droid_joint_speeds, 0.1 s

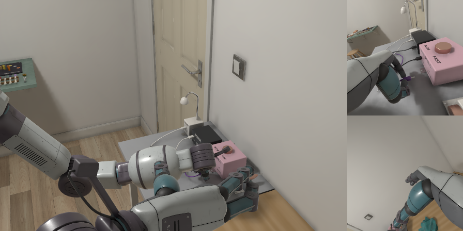R joints 33 68 3 121 -95 44 -101, 628 -307 611, 30 92 -26, 95 -31 2, 119, tips 21 -14 152, 30 130 154, 6 130 155. L joints 41 5 -6 73 -35 -107 114, 752 358 32, 24 14 -96, 42 -91 -2, 1, tips 25 -42 133, 27 -71 135, 9 -56 78. Torso joints 550. Base. Camera 541 -753 994, 8 85 -51, 99 -10 -1

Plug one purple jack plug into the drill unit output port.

[-0.01, 0.00, 0.01, 0.00, 0.00, 0.00, 0.00, 0.00, 0.000, 0.000, 0.000, 0.000, 0.000, 0.000, 0.000, 0.000, 0.000, 0.16, 0.02, 0.04, -0.27, 0.02, 0.12, 0.01, 1.00, 0.000, 0.000, 0.000, 0.000, 0.000, 0.000, 0.000, 0.000, 0.000, 0.000, 0.000, 0.000, 0.00]
